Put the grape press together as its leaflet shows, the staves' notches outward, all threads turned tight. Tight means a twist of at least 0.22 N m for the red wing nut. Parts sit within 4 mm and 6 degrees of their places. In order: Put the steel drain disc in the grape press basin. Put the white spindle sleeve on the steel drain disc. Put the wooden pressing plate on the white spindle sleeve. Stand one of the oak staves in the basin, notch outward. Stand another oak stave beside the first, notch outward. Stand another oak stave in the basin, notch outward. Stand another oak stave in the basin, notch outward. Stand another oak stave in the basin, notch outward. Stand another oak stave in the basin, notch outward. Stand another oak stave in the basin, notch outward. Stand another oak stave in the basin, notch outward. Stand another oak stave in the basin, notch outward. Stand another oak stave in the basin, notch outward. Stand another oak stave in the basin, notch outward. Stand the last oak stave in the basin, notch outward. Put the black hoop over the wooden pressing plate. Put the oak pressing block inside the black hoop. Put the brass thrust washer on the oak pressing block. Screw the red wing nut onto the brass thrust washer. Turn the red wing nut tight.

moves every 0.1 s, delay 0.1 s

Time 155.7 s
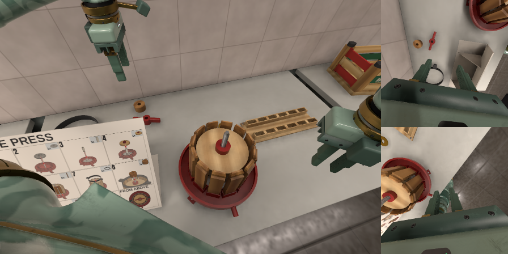C552 R568580289500600500590500456023e619508240 L454568351501600500510500400061e393529315 E525552

R517501490500500500513 L487517501500488500500
R530502484 L478529501500479500500
R541503479500500500511 L471539501500471500500
R551504473 L464548502500465500500
R555504471500500500509 L460553502500461500500
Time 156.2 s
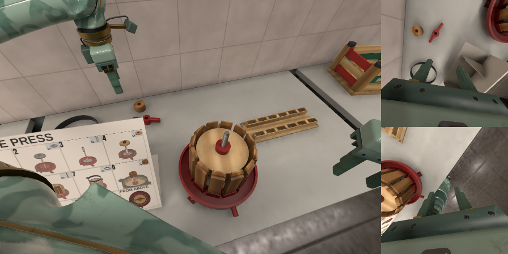C552 R583581281500600500590500456047e625511227 L443583352501600500544499410061e387533309 E525552

R552504473 L459554503500460501500
R546503476500500500503 L459554503500460501500
R532502484 L459554503501461500500
R520502490 L459554503501461500500
R510501495 L462549504500464500500
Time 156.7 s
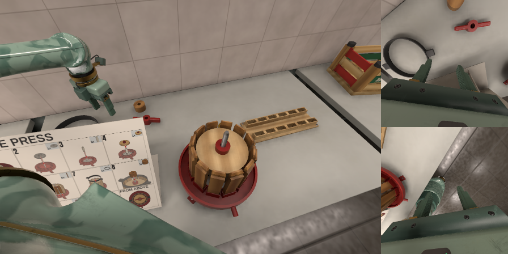C552 R606583270499600501590501456059e630519202 L421612354500600500593500463061e379538299 E525552

R505500498 L468543503500468500500
L477531502501477501500
L487518501501487501500
L494509501500493500500
L498503501
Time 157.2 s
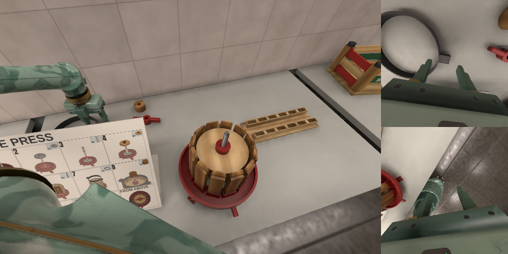C552 R608583269500600500590500456059e631520200 L408630355499600500600501506061e379540298 E525552

L499501500
hold
hold
hold
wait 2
L500508499
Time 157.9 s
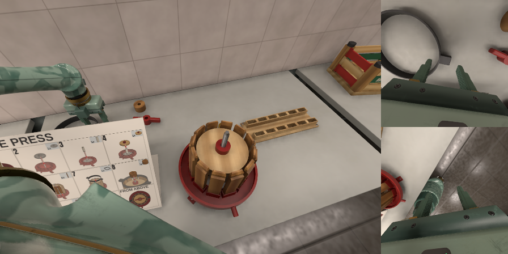C552 R608583269500600500590500456059e631520200 L408630355500600500600500507061e379540299 E525552

L501516498501499500500
L501520498
L501519498
L501515499
L500511500
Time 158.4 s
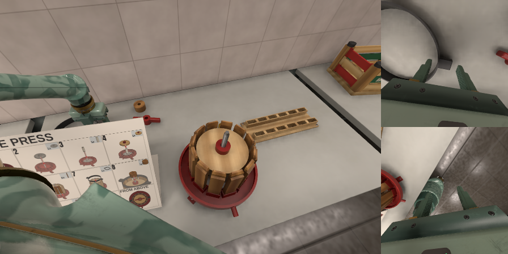C552 R608583269500600500590500456059e631520200 L408639354500600500600500508061e381542301 E525552

L500506500
hold
hold
L500499499500500500460
L500499500500500500460
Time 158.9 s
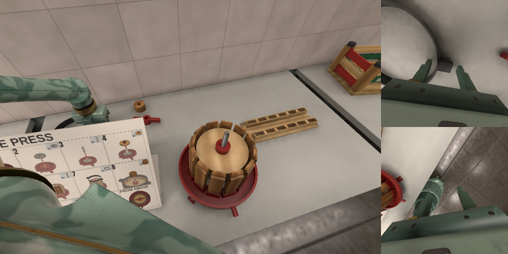C552 R608583269500600500590500456059e631520200 L408641354500600501600500508061e381543302 E525552

L500500500500500500460
L500500500500500500464
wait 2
L500493500
L500485500
L501474499
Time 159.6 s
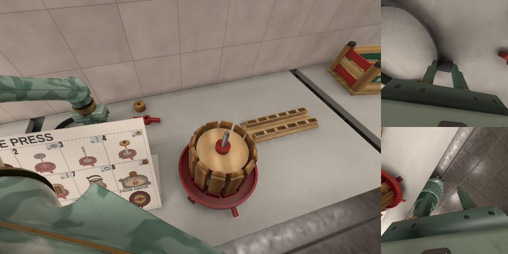C552 R608583269500600500590500456059e631520199 L408640354501600501600499508036e381543301 E525552

L507465499
L519461498
L531459498500499501500
L539460498
L543460498500499501500
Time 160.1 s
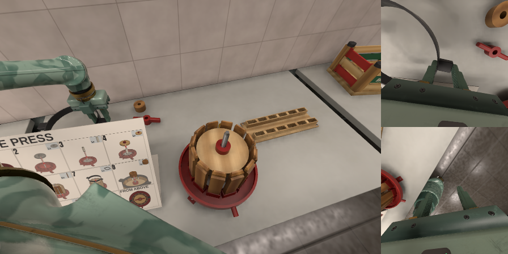C552 R608583269500600500590500456059e631520200 L418621353500600501599500510036e379539298 E525552

L544460497500499501500
L544460497500499500500e512495519
L544459498500499500500e516493521
L544459498e519492524
L544460497500500501500
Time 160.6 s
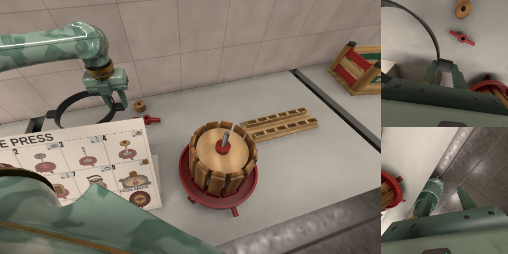C552 R608583269500600500590500456059e631520200 L441601352500600500599500514036e384537305 E525552

L544459497500499501500
L544460497500499501500
L544460497500499501500
L544460497
L544462495500499501500
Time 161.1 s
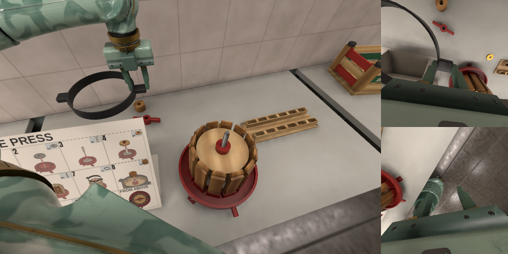C552 R608583269500600500590500456059e631520200 L464580351499600500598501517036e397531318 E525552

L547466492
L549471490500499501500
L551478486500498500500
L552485482500498500500
L552493478500499501500
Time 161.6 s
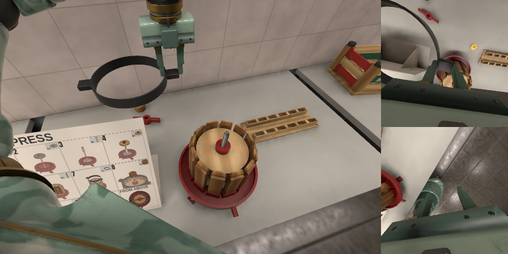C552 R608583269500600500590500456059e631520200 L490565346500600500598500521036e418519328 E525552

R500499499 L552499475500499502500
L551504475500498502500
L551506474500498501500
L550506474e551498500
L550506474500499501500e552500497
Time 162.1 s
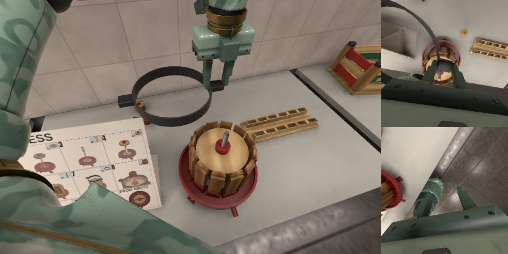C552 R608583269500600500590500456059e631520199 L518566333499600500597500525036e443513332 E525552

L549506474500498501500
L548506475
L541509478500499501500
L533511483
L521515489
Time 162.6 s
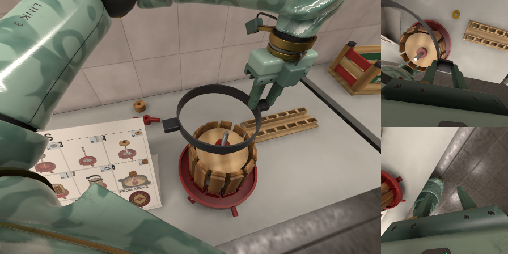C552 R608583269500600500590500456059e630520200 L542571320499600501596501527036e469513328 E525552

L512519493
L505523497
L501523499
L499518500499499502500e502515502
L498512500e503511501
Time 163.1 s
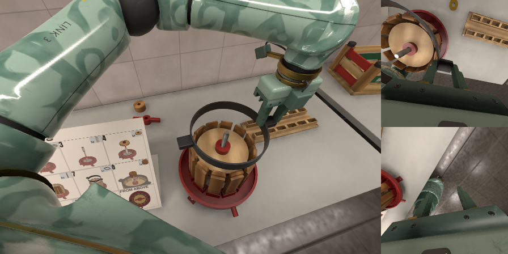C552 R608583269500600500590500456059e631520200 L548582318500600501596500527036e476520327 E525552

L498506500
hold
L499499499
hold
L499498499500500503500
hold
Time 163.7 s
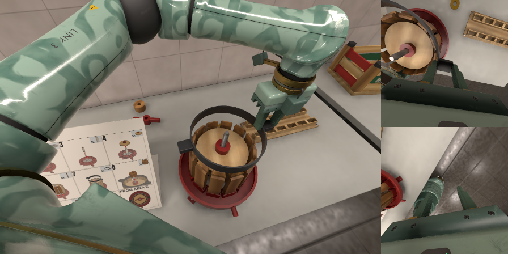C552 R608583269500600500590500456059e631520200 L548586318499600500596501528036e477523327 E525552

hold
L499499499499500501500
hold
hold
hold
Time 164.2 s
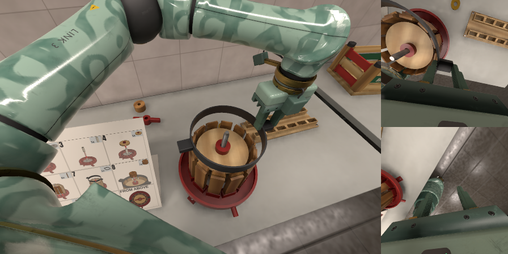C552 R608583269500600500590500456059e631520200 L548586318499600500596501528036e477523327 E525552

hold
hold
L498498499
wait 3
L499500499
L499502499
L499503498
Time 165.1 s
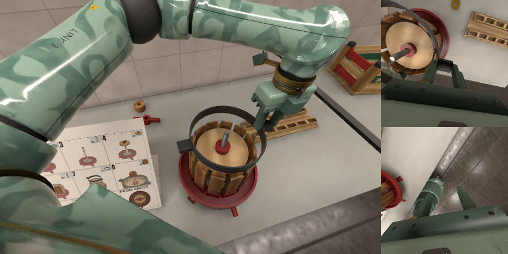C552 R608583269500600500590500456059e631520200 L548586318499600500596501528036e477523327 E525552

L498503498500501501500
L498504498
L498504498
L499504498
L499504499
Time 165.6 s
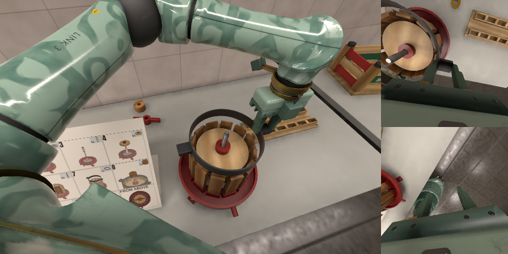C552 R608583269500600500590500456059e631520200 L547589317499600500596501527036e477525328 E525552

L499504499
L498503499500500501500
L498503499
L499504500
L499504499
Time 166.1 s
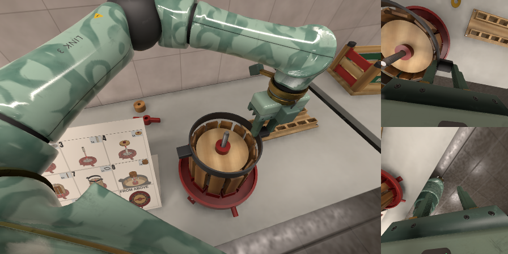C552 R608583269500600500590500456059e631520200 L547592317500600501596500527036e476527328 E525552

L499504499
L499504499500500501500
L499503499
L499502499
hold
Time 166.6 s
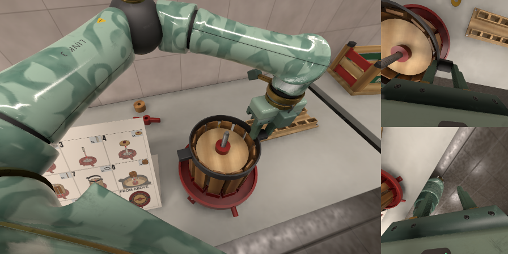C552 R608583269500600500590500456059e631520200 L547595317500600501596500527036e477528328 E525552

hold
hold
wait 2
L499499500500500500510
hold
hold
